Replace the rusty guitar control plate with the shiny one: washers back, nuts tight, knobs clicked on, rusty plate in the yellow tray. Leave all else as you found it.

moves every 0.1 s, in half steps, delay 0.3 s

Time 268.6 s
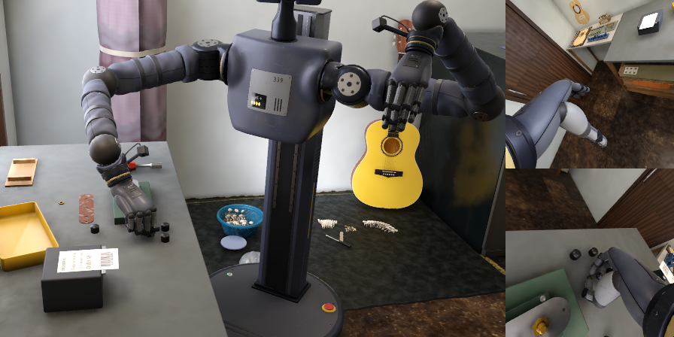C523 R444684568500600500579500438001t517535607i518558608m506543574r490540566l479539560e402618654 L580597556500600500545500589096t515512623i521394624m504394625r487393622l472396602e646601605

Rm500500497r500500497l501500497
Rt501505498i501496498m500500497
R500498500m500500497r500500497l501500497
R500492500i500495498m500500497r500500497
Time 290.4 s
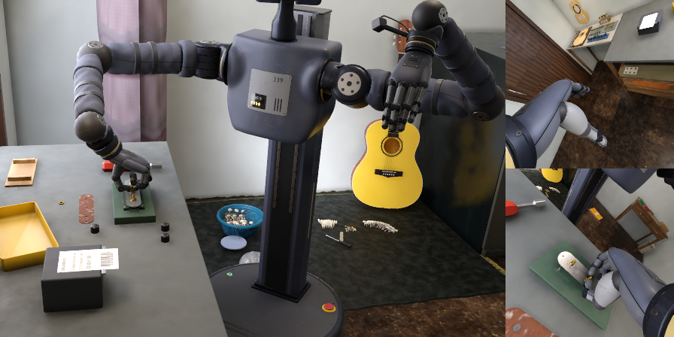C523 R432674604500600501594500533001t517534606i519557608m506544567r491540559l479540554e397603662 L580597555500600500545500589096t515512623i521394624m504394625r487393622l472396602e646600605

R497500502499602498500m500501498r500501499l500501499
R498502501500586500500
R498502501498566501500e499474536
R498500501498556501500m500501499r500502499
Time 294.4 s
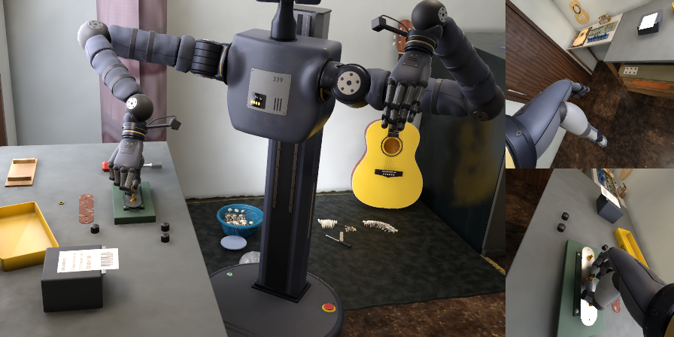C523 R432675604500600501492501400007t517531606i518562608m506544573r490541563l479539558e391594687 L580597556500600500545500589096t515512623i521394624m504394625r487393622l472396602e646601605

R497500499500456500500r500499501e503488493
R499500498500456500500r500499501e495524503
R500502500500450500500e490548506
R500502500500444500500
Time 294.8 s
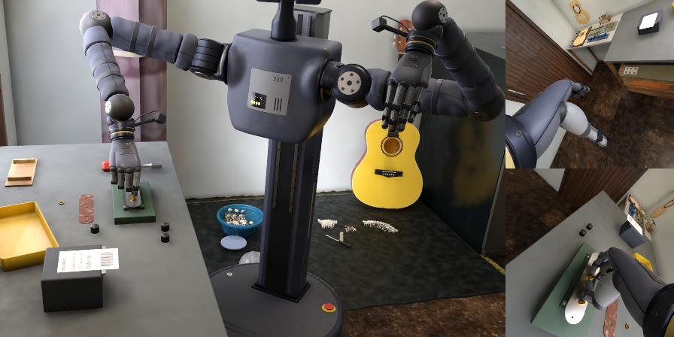C523 R432674604500600501534501406006t518532606i518562608m506543574r490541565l479539560e393587688 L580597556500600500545500589096t515512623i521394624m504394625r487393622l472396602e646601605

R500500500500440500500
R503498501500434500500
R503500501500418500500
R503500501499404498500e510520433
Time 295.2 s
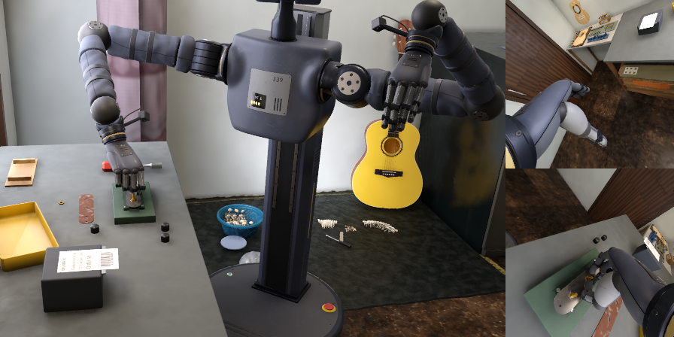C523 R432674604500600501571501430006t518532606i518562608m506543574r490540566l479539560e391596688 L580597556500600500545500589096t515512623i521394624m504394625r487393622l472396602e646601605

R503500501499396498500
R502500499500392500500
R501500502500392500500e530506408
R499500503501392502500
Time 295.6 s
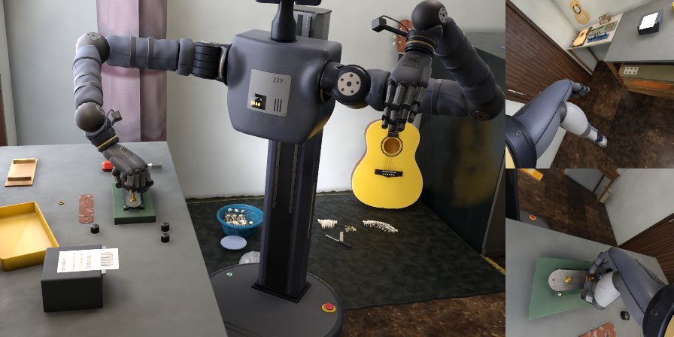C523 R432674604500600500600500492006t518531606i518562608m506543574r490540566l479539560e393601675 L580597556500600500545500589096t515512623i521394624m504394625r487393622l472396602e646600606

R499502503499390503500e539494419
R499502503499390503500
R498500501499392503500e537486442
R498500504501392502500
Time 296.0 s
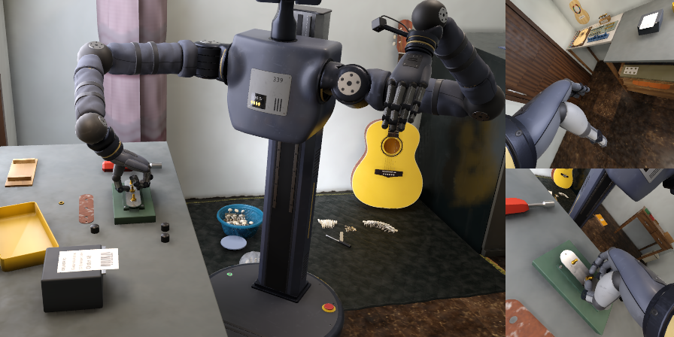C523 R433674604501600500573500569006t518531606i518562608m506543574r490540566l479539560e400602656 L580597555500600500545500589096t515512623i521394624m504394625r487393622l472396602e646600605

R497500502499392503500e527482464
R497500499499400503500
R498498501501438502500
R500500500501478502500
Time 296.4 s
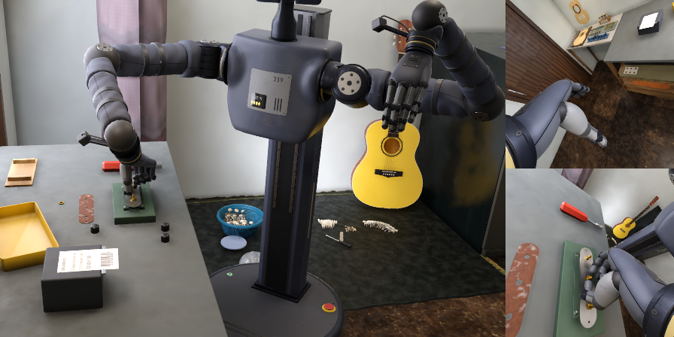C523 R433674605501600500509500600006t518531606i518562608m506543574r490540566l479539560e405601647 L580597555500600500545500589096t515512623i521394624m504394625r487393622l472396602e646600605

hold
hold
R498500501500506500500t500504501i501495500
R499500503499510498500
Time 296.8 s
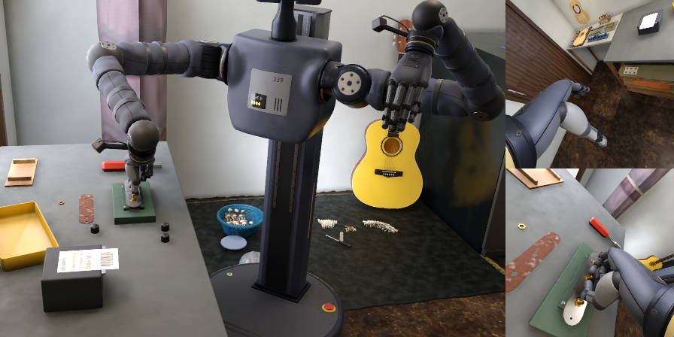C523 R432674604500600500471500596006t518531606i518562608m506543574r490540566l479539560e408598644 L580597556500600500545500589096t515512623i521394624m504394625r487393622l472396602e646600605

R500500500499512498500t500504500i501495500
R500500500500514500500t500498500i500495500
R501500502501518502500t500498499i500495500
R500500500500526500500t500500498i500498498
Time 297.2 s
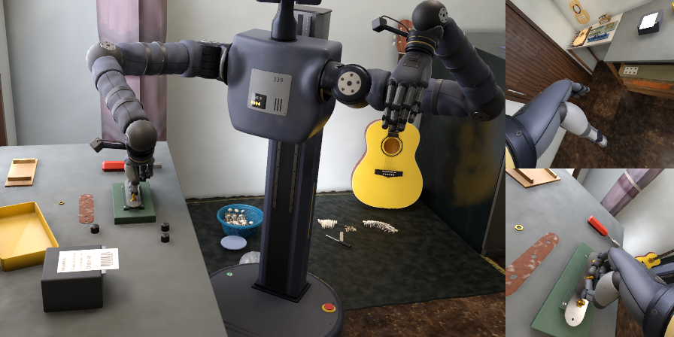C523 R432674604500600500475500597002t517534607i519558608m506543574r490540566l479539560e408599644 L580597555500600500545500589096t515512623i521394624m504394625r487393622l472396602e646600605

R502502499499544498500t501504498i501497497m500500498r500500498l500500498e492506510
R501502497500564500500i501497497m500500497r500500497
R501500497500584500500t501506498i501495497m500500497l501500497e481508526
R499500498500600500500i501493497m500500497r500500497
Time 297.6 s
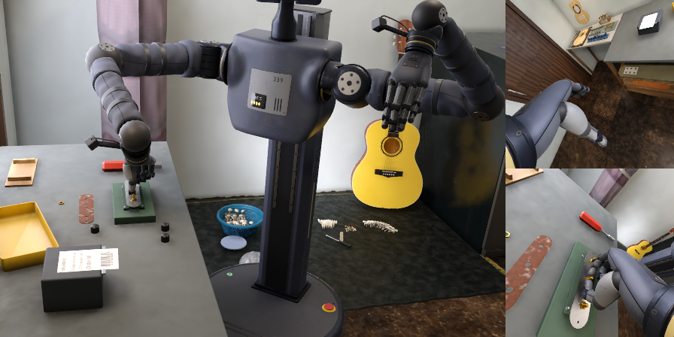C523 R432674605500600500493500600002t517533606i519556608m507543574r490540566l479539560e407600645 L580597556500600500545500589096t515512623i521394624m504394625r487393622l472396602e646600605

R497500499500606500500m500500497r500500497l501501498e466508555
R497500499500608500500t500506497m500500497l500500498
R497502499500608500500i501493496m500500497r500500497l500500498e462502578
R497502499500608500500
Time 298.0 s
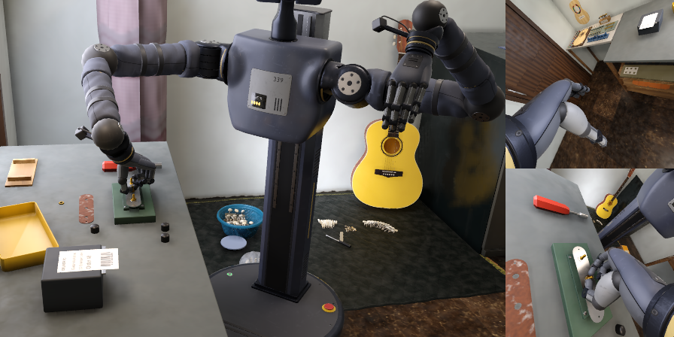C523 R433674604500600500558500582001t518534606i519557608m507543570r490540562l479539557e403602651 L580597555500600500545500589096t515512623i521394624m504394625r487393622l472396602e646601605

R497502499498608501500m500500497r500501497l500501498e468496591
R497502502497608499500e474488594
R497502502497606499500
R497500502500602500500m500501498r499501499l500501498
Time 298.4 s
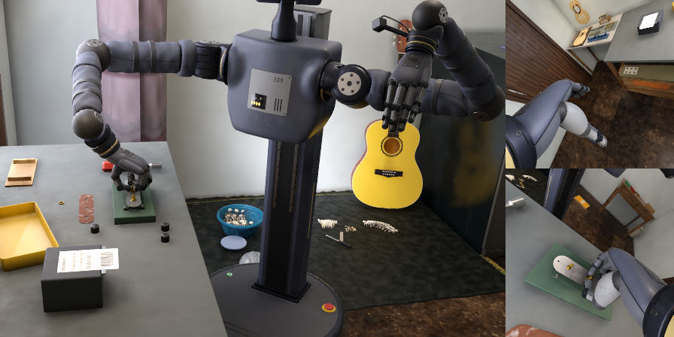C523 R432674603499600501600501502001t518534606i518557608m507543566r491540559l479540554e393602672 L580597556500600500545500589096t515512623i521394624m504394625r487393622l472396602e646601605

R497500502500584500500e497472552
R499502503498564501500
R499502503498554501500m500501499r500501499
R499502503500552500500e501480516
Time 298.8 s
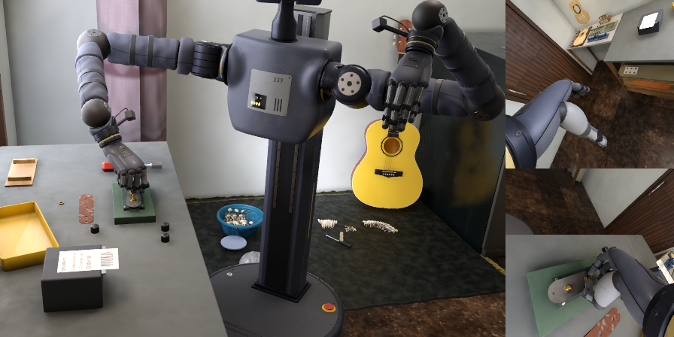C523 R432674603500600501579501438001t518534606i518557608m507544564r490541557l478541552e391600685 L580597556500600500545500589096t515512623i521394624m504394625r487393622l472396602e646600605

R500502504500552500500e500494514
R500502504500552500500e498516515
R500502504500552500500e497534514
R500502504501554502500e495542510
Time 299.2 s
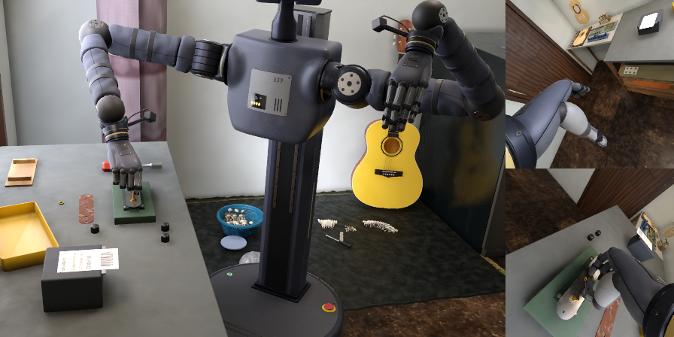C523 R432674603500600500541500409002t517534606i518557608m507545563r490542556l478542551e391594691 L580597555500600500545500589096t515512623i521394624m504394625r487393622l472396602e646600605

R500502504501566502500e496550498
R500502504501580502500
R500500504499592503500
R502500503499602503500
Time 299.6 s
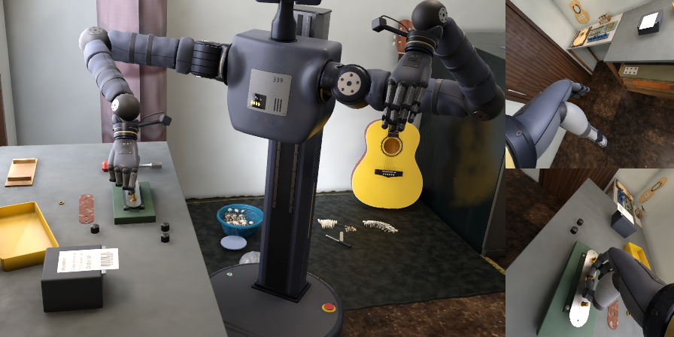C523 R431674603501600501506501400002t517534606i518557608m507545563r490542556l478542551e390599693 L580597555500600500545500589096t515512623i521394624m504394625r487393622l472396602e646600605

R502500503500606500500e519512396
R502500503500608500500
R502500503501608502500e535516391
R504500502504608502500e538504398
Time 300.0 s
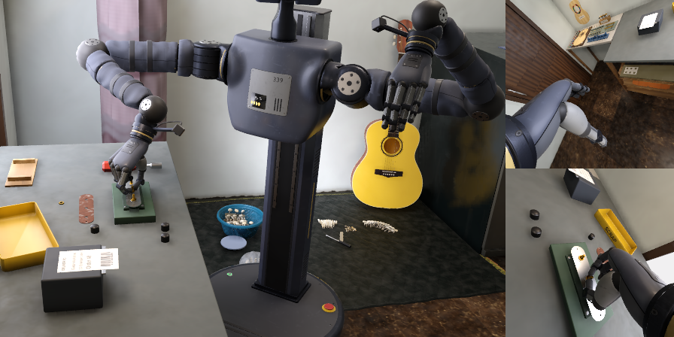C523 R431674604501600500430501429002t517534606i518557608m507545563r490542556l478542551e392606677 L580597556500600500545500589096t515512623i521394624m504394625r487393622l472396602e646600605

R504502502503608501500e545474406 Le500502500
R504502502501608502500e548448415
R503500501502588503500e538448441
R503500501503544501500
